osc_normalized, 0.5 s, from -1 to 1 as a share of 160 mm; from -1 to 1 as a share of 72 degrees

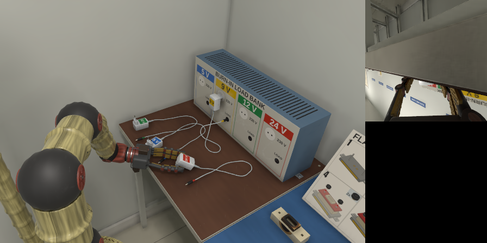R 526 209 30, 71 -68 -16, 69 72 1, 61. Base. Camera -22 -417 883, 53 59 -62, 75 -66 1

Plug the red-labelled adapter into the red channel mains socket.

[-0.002, 0.002, 0.047, 0.102, 0.101, -0.007, 0.07, 0.000, 0.000, 0.000]
